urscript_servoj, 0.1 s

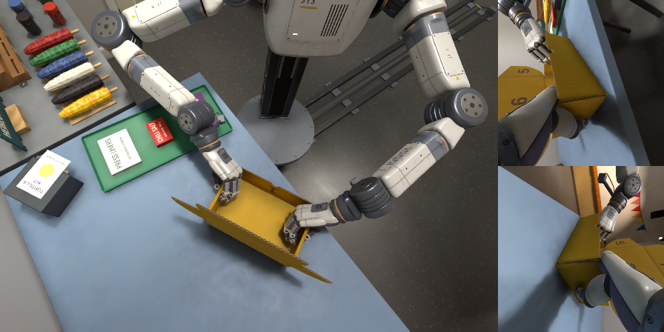R joints 39 70 -54 122 41 -34 -11, 541 -249 827, 61 -16 -78, 44 89 15, 4, tips 10 35 122, 20 53 124, 5 55 125, -12 57 121, -29 59 110. L joints 76 20 -84 72 98 -42 -86, 663 -44 821, 61 -19 -77, 39 92 8, 4, tips 13 -38 123, 21 -57 124, 4 -58 124, -13 -63 120, -27 -60 109. Torso joints 587. Base. Camera 735 -217 1537, -36 5 -93, 1 100 5
servoj([0.6742, 1.2268, -0.9410, 2.1294, 0.7207, -0.5922, -0.1955]) # right
rq_move(245) # right
set_thumb([0.010, 0.035, 0.122]) # right
set_index([0.020, 0.053, 0.124]) # right
set_middle([0.005, 0.055, 0.125]) # right
set_ring([-0.012, 0.057, 0.121]) # right
set_little([-0.029, 0.059, 0.110]) # right
servoj([1.3221, 0.3429, -1.4672, 1.2561, 1.7056, -0.7345, -1.4954]) # left
rq_move(243) # left
set_thumb([0.013, -0.038, 0.123]) # left
set_index([0.021, -0.057, 0.124]) # left
set_middle([0.004, -0.058, 0.124]) # left
set_ring([-0.013, -0.063, 0.120]) # left
set_little([-0.027, -0.060, 0.109]) # left
set_torso([0.587])
set_base([0.000, 0.000, 0.0000])

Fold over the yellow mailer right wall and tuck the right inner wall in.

servoj([0.6373, 1.1762, -0.9431, 2.1110, 0.5985, -0.6859, -0.1499]) # right
rq_move(255) # right
set_thumb([0.018, 0.055, 0.115]) # right
set_index([0.020, 0.042, 0.120]) # right
set_middle([0.005, 0.051, 0.123]) # right
set_ring([-0.012, 0.055, 0.120]) # right
set_little([-0.027, 0.055, 0.109]) # right
servoj([1.3086, 0.3320, -1.4590, 1.2339, 1.7234, -0.7390, -1.5309]) # left
rq_move(255) # left
set_thumb([0.020, -0.059, 0.114]) # left
set_index([0.020, -0.049, 0.121]) # left
set_middle([0.005, -0.051, 0.121]) # left
set_ring([-0.013, -0.064, 0.120]) # left
set_little([-0.028, -0.060, 0.109]) # left
set_torso([0.585])
set_base([0.000, 0.000, -0.0004])
